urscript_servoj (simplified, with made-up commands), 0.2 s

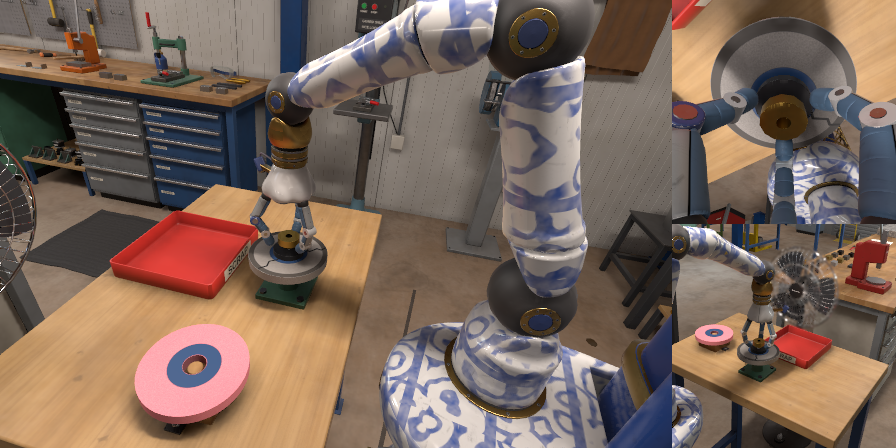R joints -11 12 -17 107 4 62 137, 461 -28 124, 0 0 -100, -81 -58 0, 52, tips 0 -34 146, 29 17 146, -29 17 146. Torso joints 495. Base. Camera 192 469 503, 29 -80 -52, -92 -38 8
servoj([-0.1941, 0.2058, -0.3001, 1.8709, 0.0701, 1.0793, 2.3858])
rq_move(162)
set_thumb([0.000, -0.034, 0.146])
set_index([0.029, 0.017, 0.146])
set_middle([-0.029, 0.017, 0.146])
set_torso([0.495])
set_base([0.000, 0.000, 0.0000])

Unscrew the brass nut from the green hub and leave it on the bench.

servoj([-0.2261, 0.2073, -0.3379, 1.8723, 0.0806, 1.0785, 2.6898])
set_index([0.030, 0.018, 0.146])
